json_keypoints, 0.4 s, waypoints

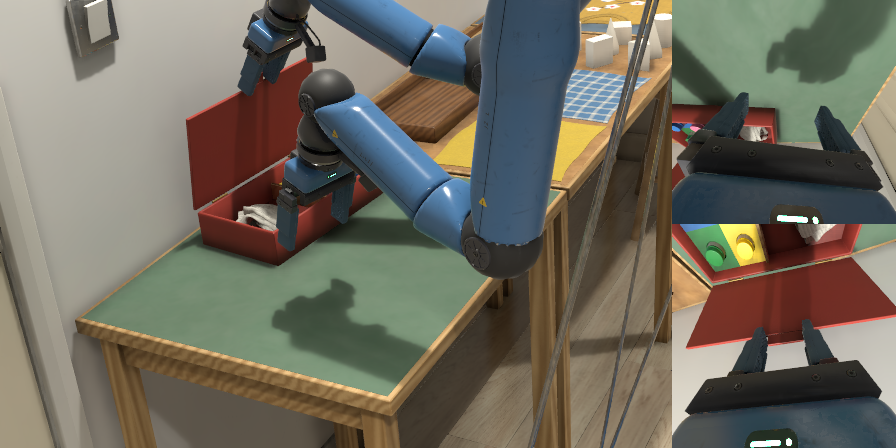R 699 -122 240, 53 -6 -84, 11 99 0, 50. L 478 93 112, 28 -8 -96, 29 96 0, 94. Base. Camera -354 1289 853, 49 -74 -45, -86 -50 -11
{"right": {"points": [635.3, -115.2, 340.9, 695.2, -157.1, 239.5, 703.0, -87.5, 239.6]}, "left": {"points": [445.3, 103.0, 227.4, 494.8, 147.5, 112.5, 461.9, 38.6, 112.5]}, "base": [0.0, 0.0, 0.000]}

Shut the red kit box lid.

{"right": {"points": [538.9, -104.9, 296.3, 608.9, -145.0, 201.7, 616.0, -80.5, 201.9]}, "left": {"points": [445.5, 102.7, 227.2, 495.1, 147.3, 112.3, 462.2, 38.4, 112.2]}, "base": [-0.1, 0.1, 0.000]}
